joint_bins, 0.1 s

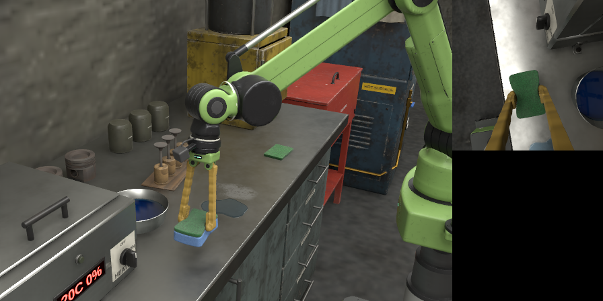R joints -53 34 118 6 82 -40, 523 671 79, -1 18 -98, 100 4 0, 48. Torso joints 197. Camera 88 1465 641, 39 -83 -40, -90 -44 3

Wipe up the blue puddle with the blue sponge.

131 122 132 128 128 125 125 128
